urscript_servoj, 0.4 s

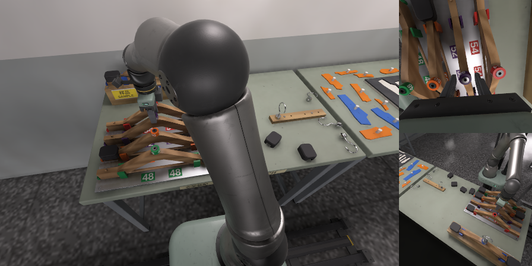R joints -40 22 -16 98 7 61 -63, 489 230 146, 0 0 -100, 99 -11 0, 42. Torso joints 422. Base. Camera 7 138 627, 61 -10 -79, -16 -99 0
servoj([-0.6939, 0.3825, -0.2817, 1.7122, 0.1196, 1.0667, -1.0913])
rq_move(158)
set_torso([0.422])
set_base([0.000, 0.000, 0.0000])

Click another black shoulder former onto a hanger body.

servoj([-0.6935, 0.3663, -0.2816, 1.6909, 0.1130, 1.1028, -1.0862])
